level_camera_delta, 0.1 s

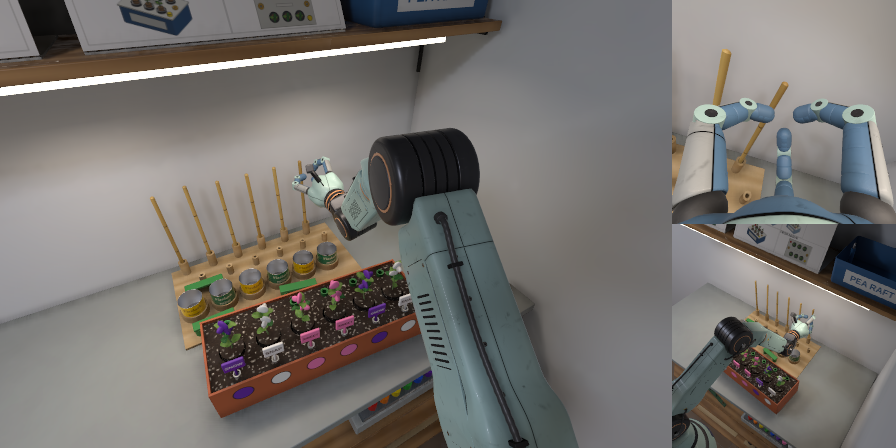R -74 459 782, -46 5 88, 89 1 46, 24, tips 0 -20 133, 17 10 132, -17 10 133. Base. Camera 1574, 0 63 77, 100 0 0

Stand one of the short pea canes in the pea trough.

R497501503500500500501t500500499i500500500m500500500
